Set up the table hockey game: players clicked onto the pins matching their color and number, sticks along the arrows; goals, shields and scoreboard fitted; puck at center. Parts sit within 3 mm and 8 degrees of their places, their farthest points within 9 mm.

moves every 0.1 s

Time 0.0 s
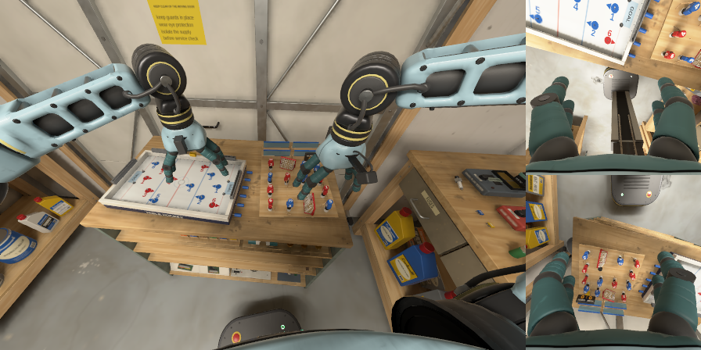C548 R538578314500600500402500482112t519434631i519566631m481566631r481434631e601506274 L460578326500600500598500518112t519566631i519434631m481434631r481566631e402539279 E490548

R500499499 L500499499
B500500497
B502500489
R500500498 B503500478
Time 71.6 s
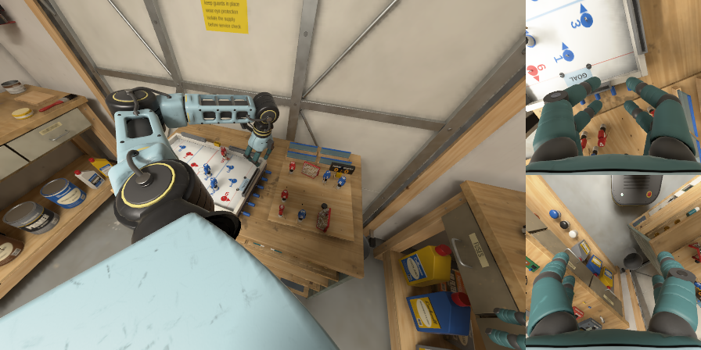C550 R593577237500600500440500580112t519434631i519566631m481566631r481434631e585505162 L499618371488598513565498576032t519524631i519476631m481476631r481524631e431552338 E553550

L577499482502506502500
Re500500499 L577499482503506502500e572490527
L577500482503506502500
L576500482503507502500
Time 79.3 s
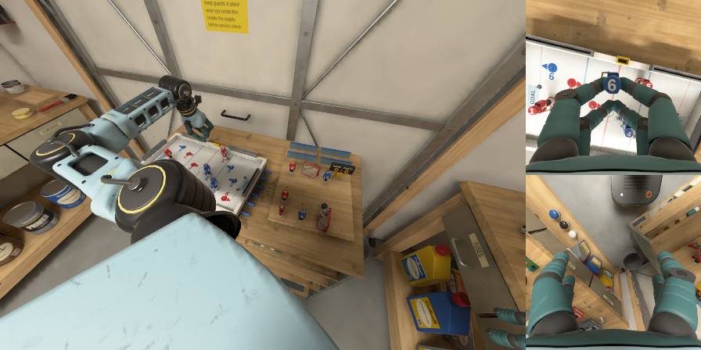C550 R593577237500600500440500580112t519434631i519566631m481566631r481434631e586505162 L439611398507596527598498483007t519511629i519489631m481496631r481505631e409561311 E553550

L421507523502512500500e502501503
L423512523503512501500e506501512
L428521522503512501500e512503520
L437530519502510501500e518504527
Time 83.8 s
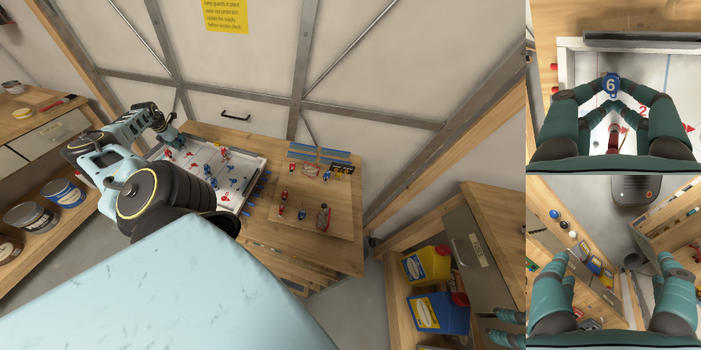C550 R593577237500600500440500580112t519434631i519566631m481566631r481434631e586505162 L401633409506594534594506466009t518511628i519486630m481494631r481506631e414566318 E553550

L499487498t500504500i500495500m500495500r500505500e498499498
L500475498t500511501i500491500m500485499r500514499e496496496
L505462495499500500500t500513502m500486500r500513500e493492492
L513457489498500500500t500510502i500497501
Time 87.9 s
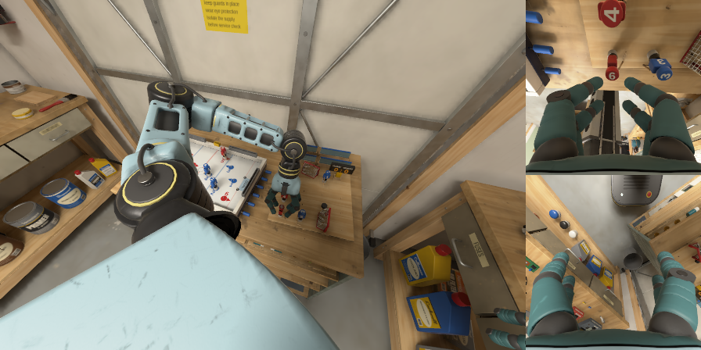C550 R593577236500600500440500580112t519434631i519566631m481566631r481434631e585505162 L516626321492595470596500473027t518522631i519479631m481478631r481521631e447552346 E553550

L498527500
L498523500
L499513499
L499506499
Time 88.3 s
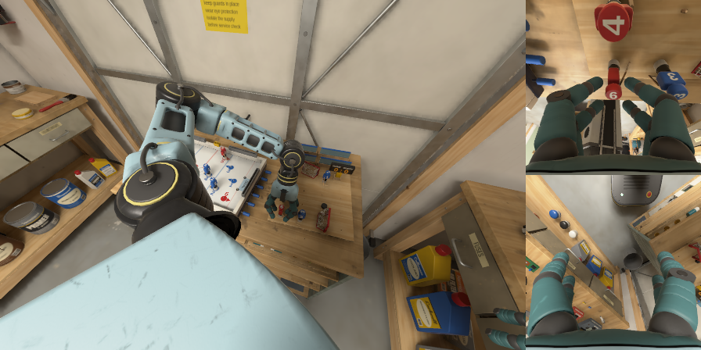C550 R593577236500600500440500580112t519434631i519566631m481566631r481434631e585505162 L515635322491595470596501473027t518522631i519479631m481478631r481521631e450553347 E553550

hold
hold
hold
Lt500495500i500506500m500506500r500495500
hold
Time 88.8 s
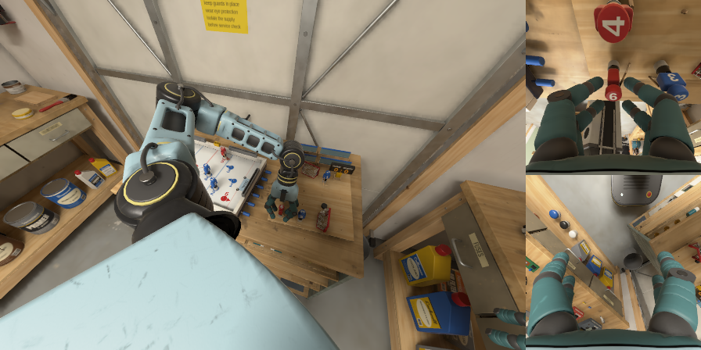C550 R593577236500600500440500580112t519434631i519566631m481566631r481434631e585505162 L516635322491595470596500473023t518520631i519481631m481480631r481520631e450553347 E553550

Lt500494500r500495500
Lt500494500i500506500m500506500r500495500
Lt500495500i500506500m500506500r500495500
Lt500494500m500506500r500495500
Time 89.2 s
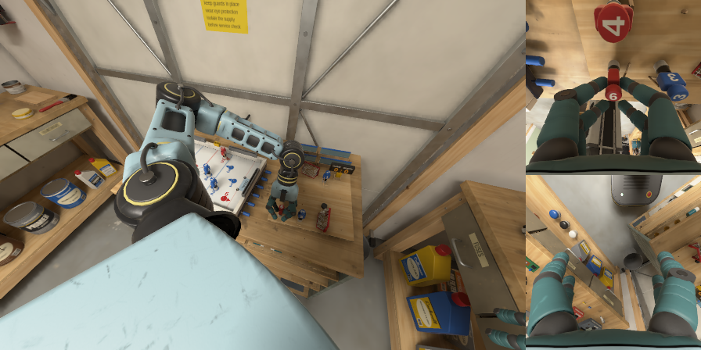C550 R593577236500600500440500580112t519434631i519566631m481566631r481434631e585505162 L516635322491595470596500473011t518514632i519486632m481487631r481514631e450553347 E553550

Lt500499500i500501500m500506500r500495500
Li500500499m500506500r500495500
Lm500506500r500495500
Lt500500499r500495500
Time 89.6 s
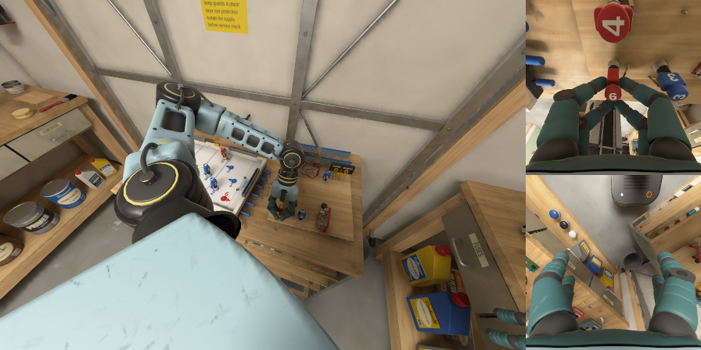C550 R593577236500600500440500580112t519434631i519566631m481566631r481434631e585505162 L516635322491595470596500473012t518514632i519485632m481493632r481509631e450553347 E553550

Lt500498499i500502499m500501499
Lt500486494i500520491m500518490r500483491
Lt500475487i500536479m500533476r500468477
Lt500469479i500544465m500541462r500460463
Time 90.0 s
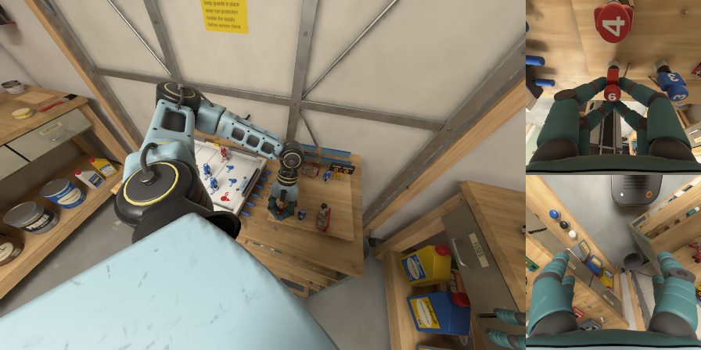C550 R593577236500600500440500580112t519434631i519566631m481566631r481434631e585505162 L516635322491595470596500473007t518511630i519487631m481496630r481505630e450553347 E553550

L500495499t500470480m500540463r500461464
L500487499t500471481r500462465
L497477500t500472482m500539464
L493469501
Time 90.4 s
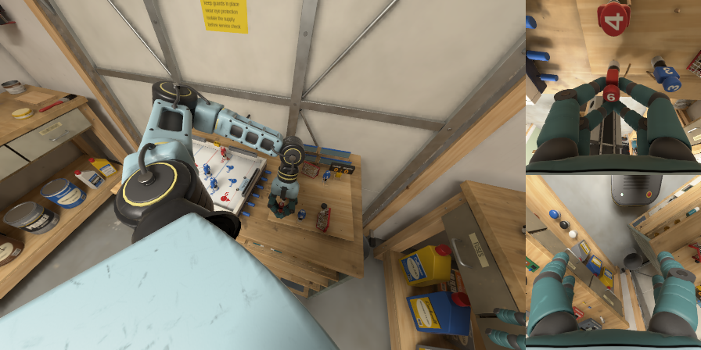C550 R593577236500600500440500580112t519434631i519566631m481566631r481434631e585505162 L515630322491595470596500473007t518510630i519487631m481496630r481505630e449552346 E553550

L479465505500501500500
L460463510500503500500
L441467515500504500500
L428473518500505501500
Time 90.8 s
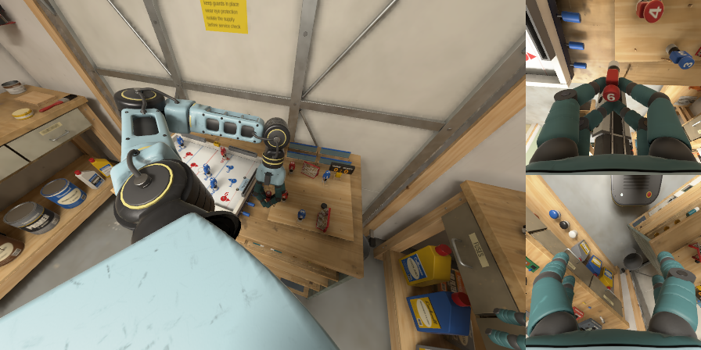C550 R593577236500600500440500580112t519434631i519566631m481566631r481434631e585505162 L504619325492595471596500471007t518510630i519487631m481496630r481505630e433553339 E553550

L421482520500505501500e435516444
L418488521500505501500e443516438
L421498520500505501500e454512439
L426510519500505502500e465508445
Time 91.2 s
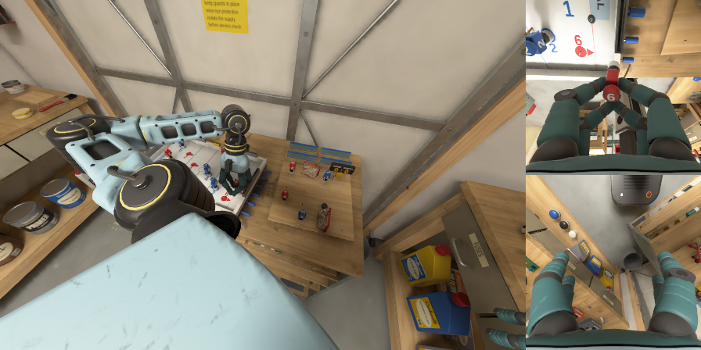C550 R593577237500600500440500580112t519434631i519566631m481566631r481434631e586505162 L475615333491595471594499466007t518510630i519487631m481496630r481505630e413558319 E553550

L440521515500505502500
L461528509
L480526504
L492517501
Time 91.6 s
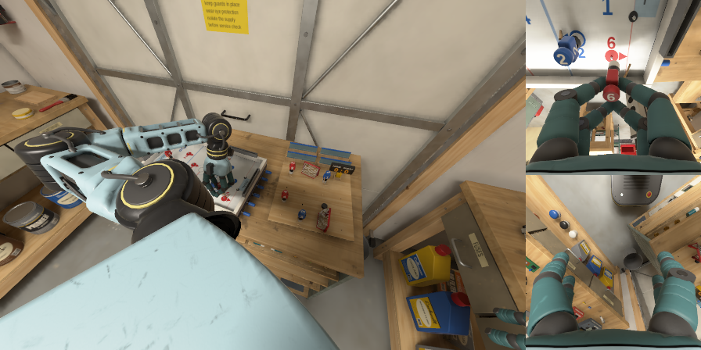C550 R593577237500600500440500580112t519434631i519566631m481566631r481434631e586505162 L462623337489595471593500463007t518510630i519487631m481496630r481505630e407558309 E553550

hold
hold
hold
Lt500472483i500544464
hold
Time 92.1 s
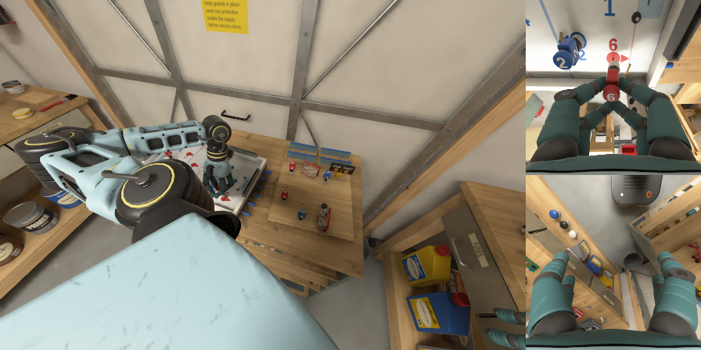C550 R593577237500600500440500580112t519434631i519566631m481566631r481434631e586505162 L462624337488595471593500462007t518510630i519487631m481496630r481505630e407558309 E553550

L500502498502500502500
L500505497503500503500
L501506497503500504500
L501505498
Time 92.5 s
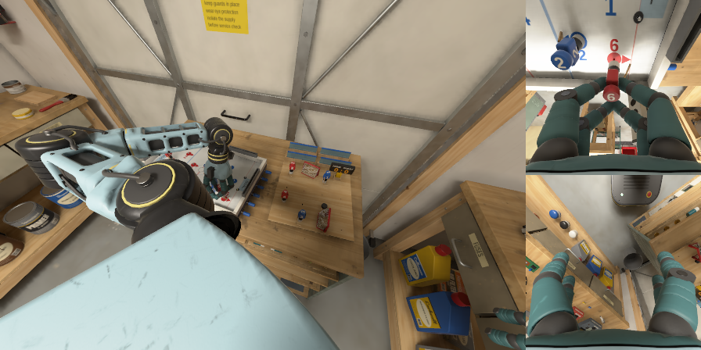C550 R593577237500600500440500580112t519434631i519566631m481566631r481434631e586505162 L462626336485595474593504462007t518510630i519487631m481496630r481505630e408558309 E553550

L500505498
L499505499501500501500
L499507499
L499508499
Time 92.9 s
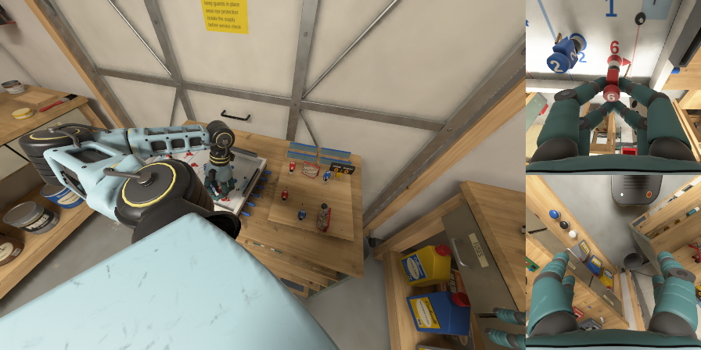C550 R593577237500600500440500580112t519434631i519566631m481566631r481434631e586505162 L462628336484595475592506462007t518510630i519487631m481496630r481505630e408557310 E553550

L500509499e500502501
L500510499e500503501
L500511499
L499512498
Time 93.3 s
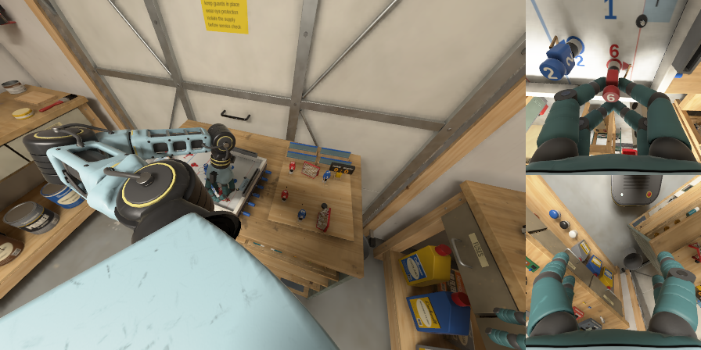C550 R593577237500600500440500580112t519434631i519566631m481566631r481434631e586505163 L462630336484596475593506463007t518510630i519487631m481496630r481505630e408558311 E553550

L499515499t501471481i500543465
L499517499
L499517499
L498516500
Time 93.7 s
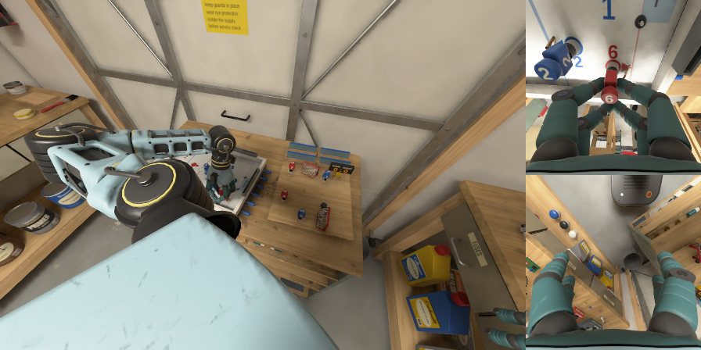C549 R593578237500600501440499580112t519434631i519566631m481566631r481434631e585505164 L462631338484596477593507463006t518508628i519486630m481496630r481505630e408557313 E553550

L498509500t500474484i500544467
L497502501
L497501500
hold
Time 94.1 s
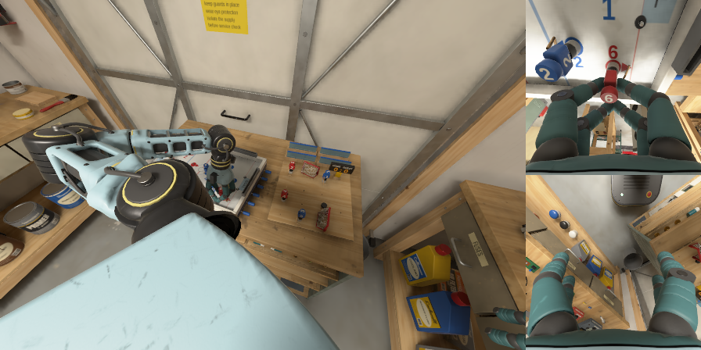C550 R593577237500600500440500580112t519434631i519566631m481566631r481434631e585505163 L462631337484596477592507463007t518508628i519486630m481496630r481505630e408557312 E553550

hold
hold
L498501499t500479488i500536478m500532475r500469476
L498500500t500493497i500514495m500512494r500488494
L498499500t500501500i500499500m500499500r500501500
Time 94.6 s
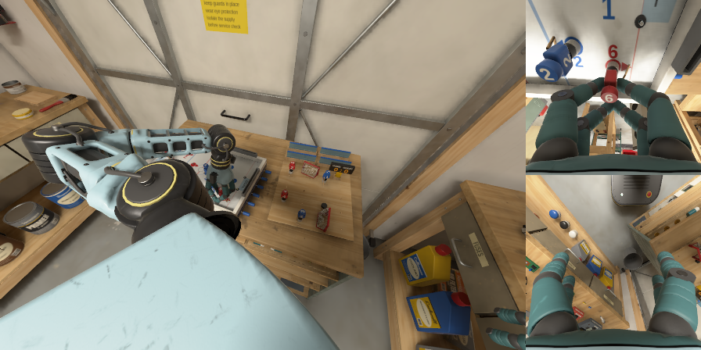C550 R593577237500600500440500580112t519434631i519566631m481566631r481434631e585505162 L462631336484596475592506462007t518509628i519485630m481496630r481505630e408557311 E553550

L498496499t500503500i500497500m500497500r500503500
L498482499t500504500i500495500m500495500r500505500e497502494
L499466499t500510501i500490500m500486500r500513500e496504491
L499457499t500512501i500493500e495499491
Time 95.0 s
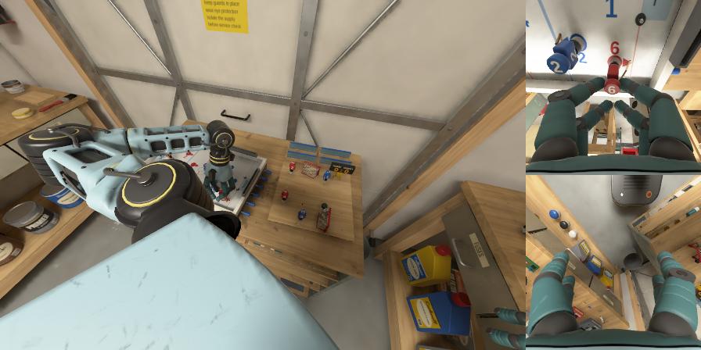C550 R593577237500600500440500580112t519434631i519566631m481566631r481434631e586505162 L462626336484595475592506462019t518516629i519481630m481490631r481511631e408557309 E553550

L500459498t501512502i500498501m500489501r500510501e497491496
L500472498t500503501m500494500
Lt500498501r500503500
Lt500496500
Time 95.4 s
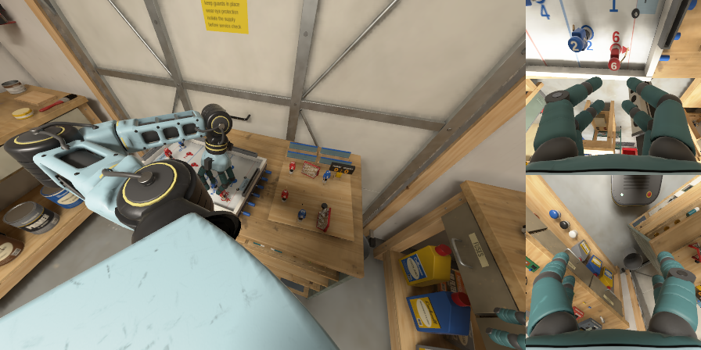C550 R593577237500600500440500580112t519434631i519566631m481566631r481434631e586505162 L462615336484596475593506462030t518524631i519478631m481479631r481520631e407555308 E553550

hold
hold
B500501500
B496508496
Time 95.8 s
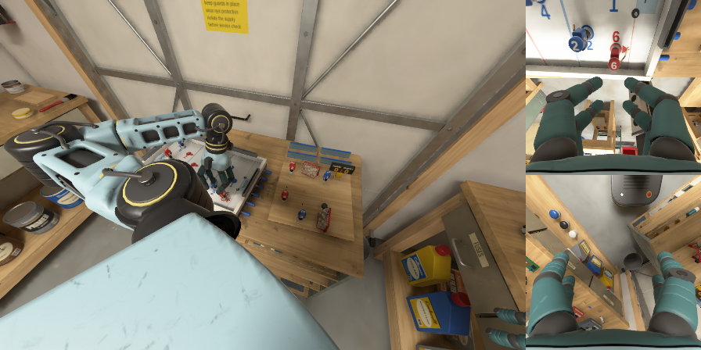C550 R593577237500600500440500580112t519434631i519566631m481566631r481434631e586505162 L462615336484595475592506462027t518522631i519478631m481479631r481522631e407555309 E553550

B489521490
B482535484
B478544481
L493502503 B476548479
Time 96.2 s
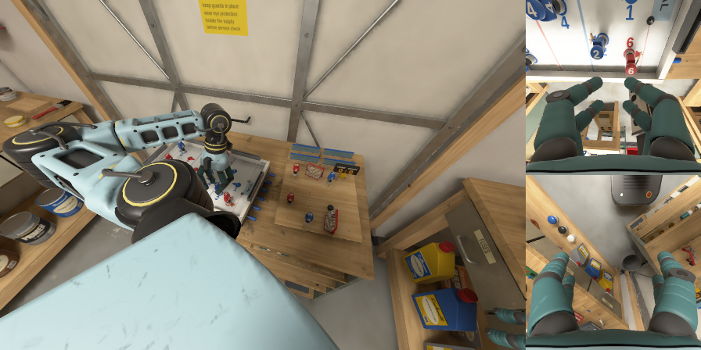C550 R592577237500600500440499580112t519434631i519566631m481566631r481434631e584505163 L461615336483595475592506462027t518522631i519478631m481479631r481522631e405555309 E553550

B477546479
B481538483
B488524489
B495510495
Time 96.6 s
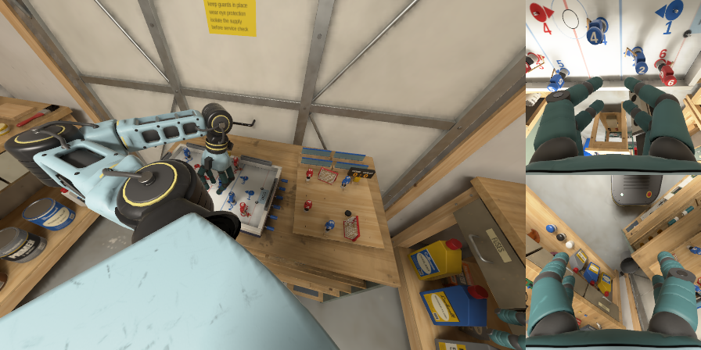C550 R594577236501600500440501580112t519434631i519566631m481566631r481434631e588505161 L463615335484595475593505462027t518522631i519478631m481479631r481522631e410555307 E553550

hold
hold
hold
hold
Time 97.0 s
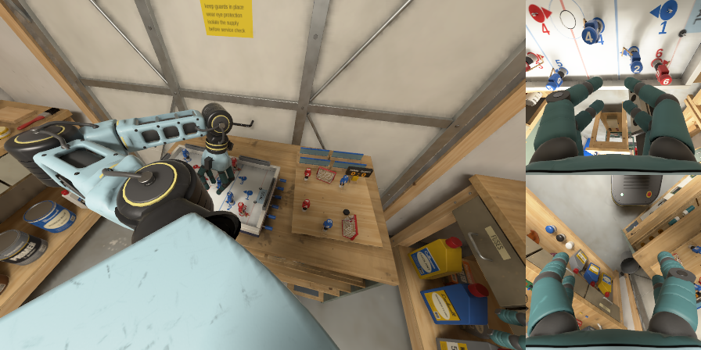C550 R593578237500600500440499580112t519434631i519566631m481566631r481434631e585505163 L462614336483595475592506462027t518522631i519478631m481479631r481522631e406555309 E553550

hold
hold
hold
hold
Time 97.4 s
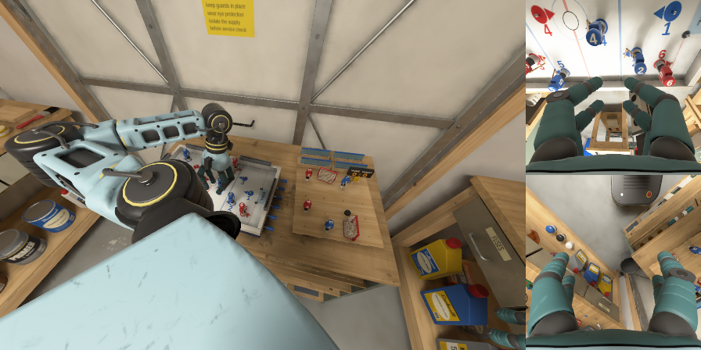C550 R593577237500600500440500580112t519434631i519566631m481566631r481434631e586505162 L462615336484595475593506462027t518522631i519478631m481479631r481522631e407555308 E553550

L515497500502498500500t500503500i500497500m500497500r500503500
L531496503505496500500
L552497506508493500500
L568500509511491500500
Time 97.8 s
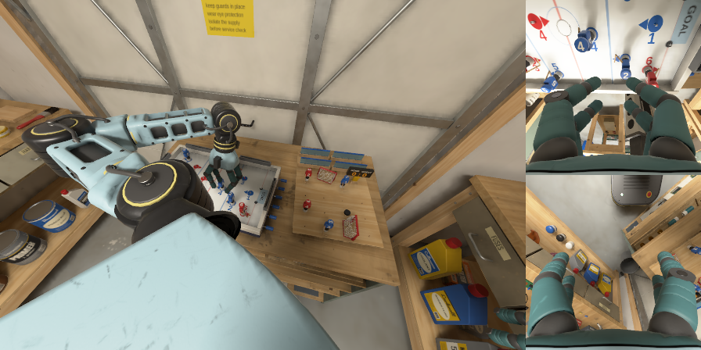C550 R593577237500600500440500580112t519434631i519566631m481566631r481434631e586505163 L471614337484596479594508466032t518524631i519476631m481476631r481524631e411555316 E553550

L577502509512489500500
L581504509512488500500
L581504508513488499500
L581505508513489498500
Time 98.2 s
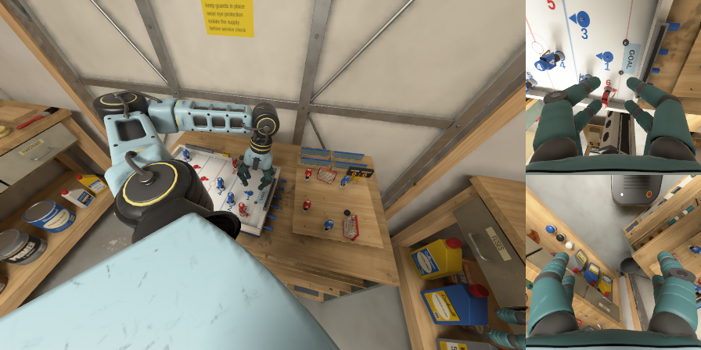C550 R593577237500600500440500580112t519434631i519566631m481566631r481434631e585505162 L494615341484598489597513479033t518525631i519476631m481476631r481524631e430552337 E553550

Re500500499 L581506508513489497500e576492537
L581507508513489497500
L581507509513488497500
L581508509513488496500
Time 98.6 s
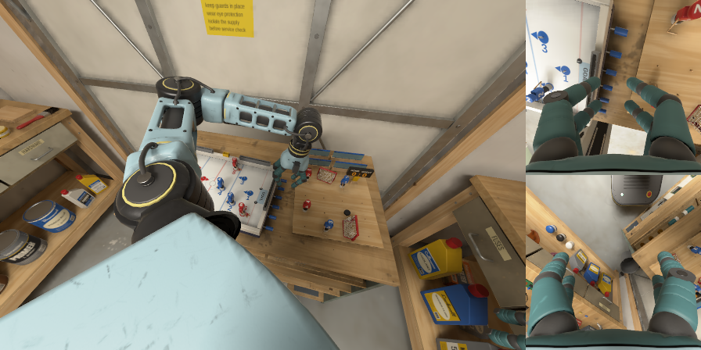C550 R593577236500600500440500580112t519434631i519566631m481566631r481434631e585505162 L524618345486599503599514495033t518525631i519476631m481476631r481525631e457550348 E553550

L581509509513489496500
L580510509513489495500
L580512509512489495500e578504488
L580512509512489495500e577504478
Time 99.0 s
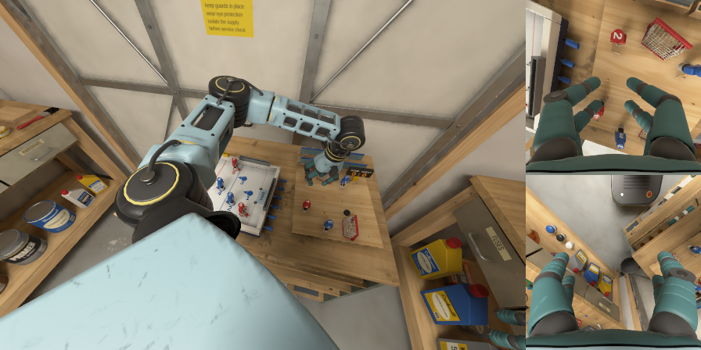C550 R593577236500600500440500580112t519434631i519566631m481566631r481434631e585505162 L552621349488598515599510510033t518525631i519476631m481476631r481525631e484551348 E553550

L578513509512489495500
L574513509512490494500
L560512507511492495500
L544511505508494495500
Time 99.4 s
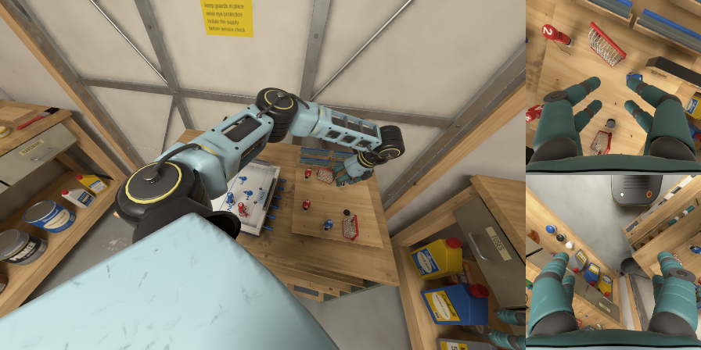C550 R593577236500600500440500580112t519434631i519566631m481566631r481434631e584505162 L577626353490596526597504523033t518525631i519476631m481476631r481525631e508554337 E553550

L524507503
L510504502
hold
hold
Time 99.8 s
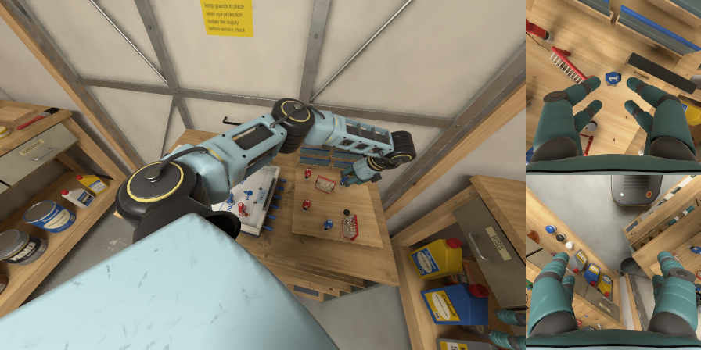C550 R592577236500600500440500580112t519434631i519566631m481566631r481434631e585505162 L584628354492595529596500526033t518525631i519476631m481476631r481525631e514556333 E553550

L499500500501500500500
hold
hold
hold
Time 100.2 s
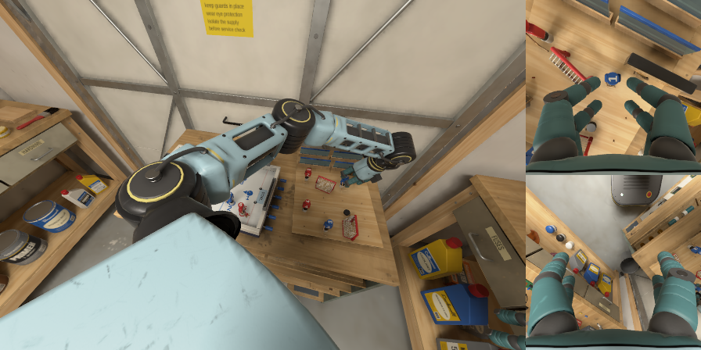C550 R593577236500600500440500580112t519434631i519566631m481566631r481434631e585505162 L584628354491595530596500526033t518525631i519476631m481476631r481525631e514556333 E553550

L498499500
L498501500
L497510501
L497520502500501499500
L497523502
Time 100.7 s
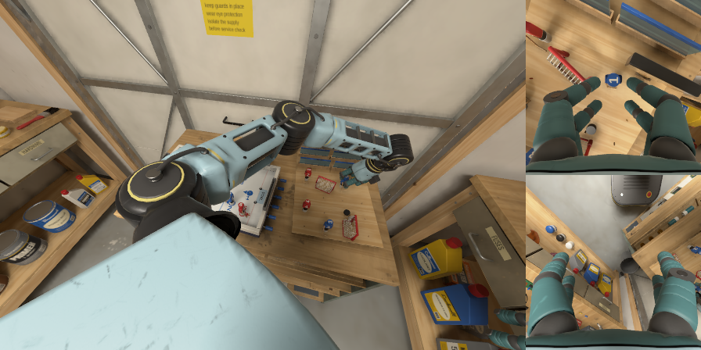C550 R593577236500600500440500580112t519434631i519566631m481566631r481434631e585505162 L583631354492595530597500526033t518525631i519476631m481476631r481525631e514558332 E553550

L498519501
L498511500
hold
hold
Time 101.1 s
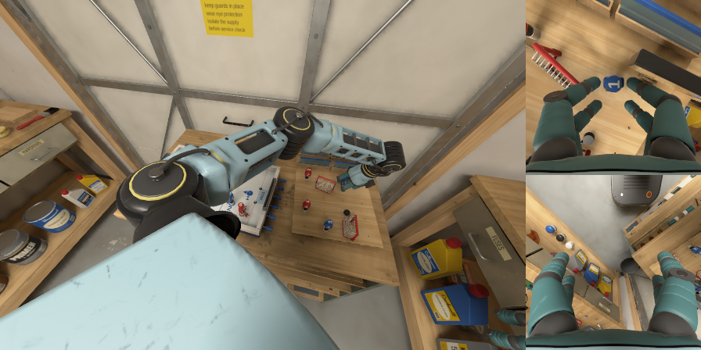C550 R593577236500600500440500580112t519434631i519566631m481566631r481434631e585505162 L583636354492595530597500525033t518525631i519476631m481476631r481525631e514560332 E553550

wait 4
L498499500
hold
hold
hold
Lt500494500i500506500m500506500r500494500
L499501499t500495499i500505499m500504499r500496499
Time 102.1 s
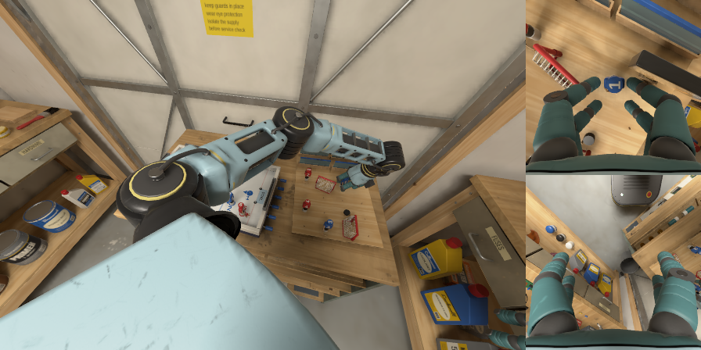C550 R593577236500600500440500580112t519434631i519566631m481566631r481434631e585505162 L583636355493595530597500525031t518524631i519476631m481476631r481524631e514560332 E553550

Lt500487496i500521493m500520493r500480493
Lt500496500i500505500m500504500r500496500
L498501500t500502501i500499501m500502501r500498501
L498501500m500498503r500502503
